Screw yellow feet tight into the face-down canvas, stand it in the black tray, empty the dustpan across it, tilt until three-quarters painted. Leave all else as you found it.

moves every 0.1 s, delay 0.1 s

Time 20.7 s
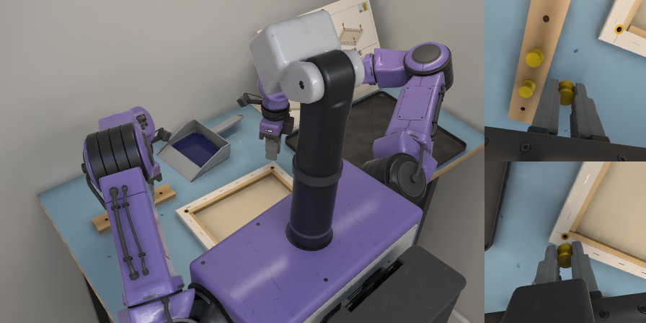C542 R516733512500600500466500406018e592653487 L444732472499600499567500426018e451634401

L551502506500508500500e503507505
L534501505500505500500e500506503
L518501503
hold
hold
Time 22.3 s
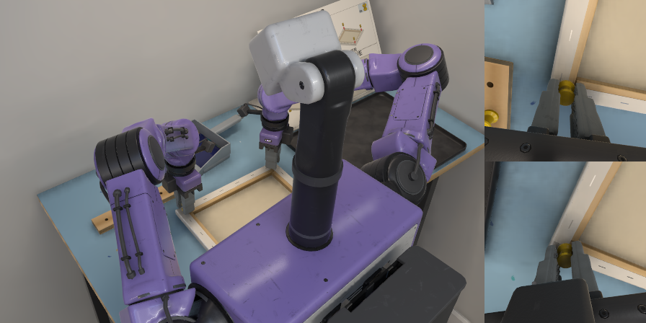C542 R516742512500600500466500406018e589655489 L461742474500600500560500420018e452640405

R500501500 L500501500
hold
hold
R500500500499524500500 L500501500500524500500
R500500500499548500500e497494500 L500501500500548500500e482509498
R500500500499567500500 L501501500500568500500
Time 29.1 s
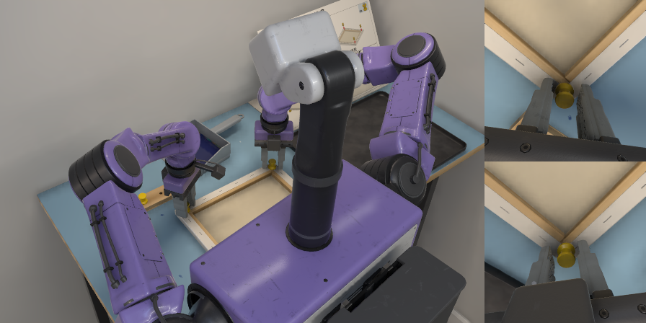C542 R516742512500600499401500484031e587649488 L461742474500600500481500402031e444644404

R500500500500454500500 L500500500500451500500
hold
hold
hold
hold
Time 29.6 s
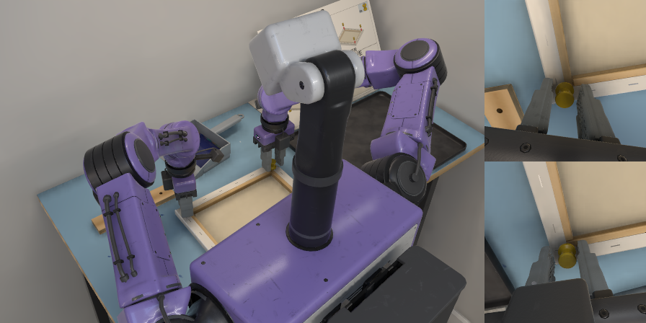C542 R516742512500600499416500446031e588651488 L461742474500600500524500403031e447642405

R500499500500500500469 L501500499500500500469
hold
hold
hold
R500499500500505500500 L500500500500506500500
R500500500500525500500e500498499 L500500500500526500500e489506498
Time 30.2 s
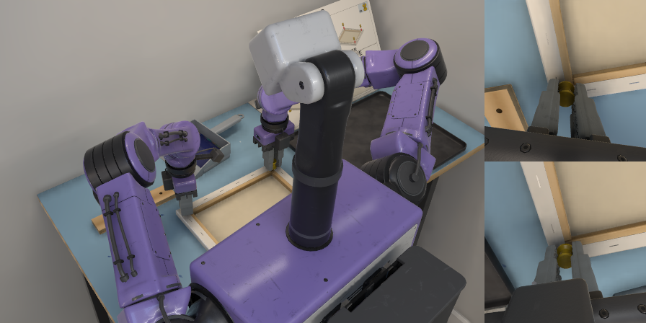C542 R516742512500600499416500446018e588651488 L461742474500600500524500403018e447642405

R500500500501547500500 L500500500500549500500
R500500500501563500500 L500500499500566500500
R500500500500569500500e492485498 L499500499500573500500e476516496
R500500500500570500500 L499500500500574499500
R500500500500570500500 L499500500500574500500
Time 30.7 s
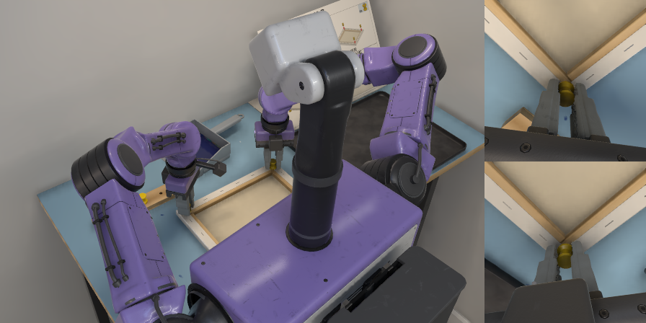C542 R516742512500600499401500515018e585647488 L461742474500600500451500413018e439647404

R500500500500571500500e486480496 L499500500500574500500e480520496
R500500500500571500500 L499500500500575500500
R500500500500571500500e483479494 L499500499500575500500
R501500500500571500500 L499500500500575500500
R501500500500571499500e478477492 L500500499500574500500e486521496
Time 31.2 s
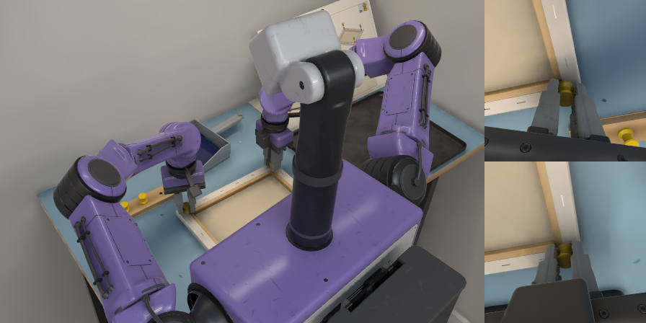C542 R515742512499600500460500592018e578638486 L461742474500600500400500501018e432655402

R501500500500571499500 L500500500500574500500
R501500500500571499500 L499500499500574500500e488522497
R501500500500571500500 L499500500500574500500
R501500500500571500500e469479488 L499500500500575500500e491522497
R501500501500570500500 L500499499500575500500
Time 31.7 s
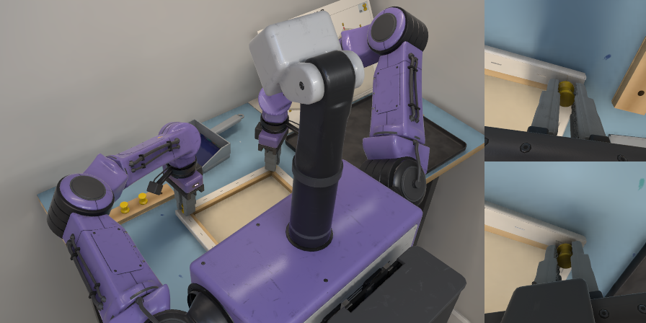C542 R515742512500600500557500582018e567628481 L461742474500600500452500588018e428664401

R501500500500570500500 L500499499500575500500e493521497
R501500501500571500500 L500500499500574500500
R501500500500571499500 L500500500500574500500e495520498
R500500500500571500500 L499500500500574500500
R500500500500571500500e469491486 L500499499500575500500e497520497
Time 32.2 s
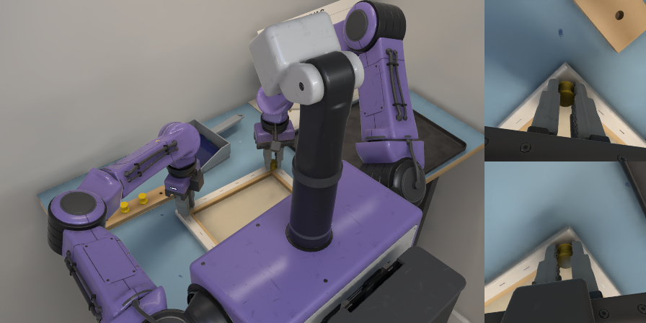C542 R516742512500600500600500495018e553622475 L461743474500600500554500584018e425672400

R500500500500571500500 L500499499500575500500
R501500500500571500500 L500500499500575500500e498519497
R500500500500565500500 L500500500500569500500
R500500500500546500500 L500500500500548500500
L500499500500526500500
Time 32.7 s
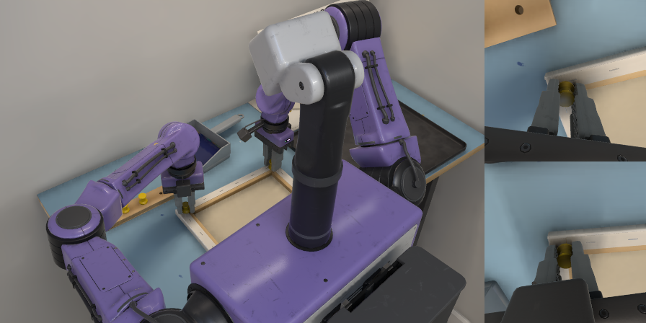C542 R516742512500600500550500414018e541620470 L461743474500600500600500496018e425679399

hold
hold
hold
hold
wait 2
L501499499
